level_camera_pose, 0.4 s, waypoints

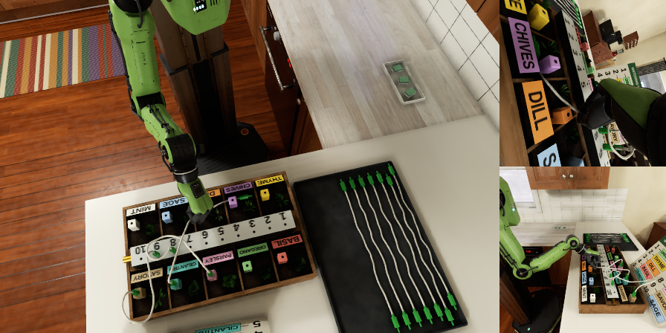R -180 907 271, -34 88 -34, 71 0 -70, 0, tips 15 44 124, 17 53 125, 6 44 68, -10 40 61. Base. Camera 1934, -2 90 43, 100 2 0
R455727318466588466571500430000t500500500i500500500m500500500r500500500 B500500500

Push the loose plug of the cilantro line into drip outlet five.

R455723318466588466571500429000t501509497i501490496m500500495r500502495
